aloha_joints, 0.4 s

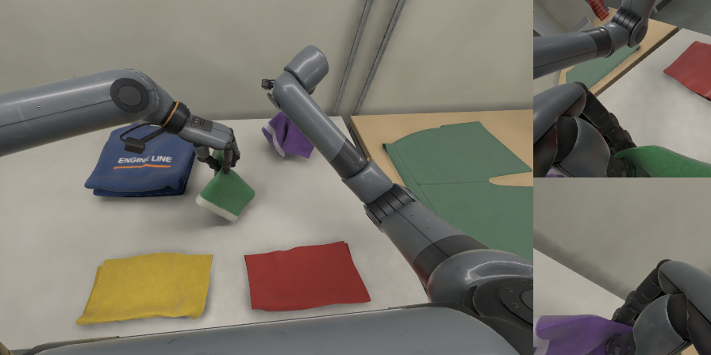R joints 45 23 -27 95 12 -93 47, 680 -134 987, 8 -1 -100, 98 -18 8, 2, tips 17 30 123, 24 49 124, 6 49 126, -13 48 121. L joints 71 79 -61 128 122 -52 -36, 445 66 1003, -1 -11 -99, 4 99 -11, 3, tips 13 -31 123, 24 -49 125, 6 -51 125, -13 -48 121. Torso joints 618. Base. Head -5 52. Camera 125 -6 1365, 61 -5 -79, -9 -100 0
[1.244, 1.380, -1.070, 2.233, 2.127, -0.908, -0.622, 0.03, 0.013, -0.031, 0.123, 0.024, -0.049, 0.125, 0.006, -0.051, 0.125, -0.013, -0.048, 0.121, 0.778, 0.394, -0.467, 1.662, 0.207, -1.622, 0.821, 0.02, 0.017, 0.030, 0.123, 0.024, 0.049, 0.124, 0.006, 0.049, 0.126, -0.013, 0.048, 0.121, 0.618, 0.000, 0.000, 0.000, -0.086, 0.909]

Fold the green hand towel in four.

[1.290, 1.426, -1.101, 2.253, 2.118, -0.961, -0.598, 0.00, 0.022, -0.073, 0.102, 0.022, -0.025, 0.111, 0.006, -0.036, 0.117, -0.013, -0.047, 0.121, 0.719, 0.473, -0.377, 1.802, 0.339, -1.605, 0.640, 0.00, 0.023, 0.071, 0.103, 0.022, 0.024, 0.110, 0.006, 0.035, 0.117, -0.012, 0.048, 0.121, 0.618, 0.000, 0.000, 0.000, -0.086, 0.908]
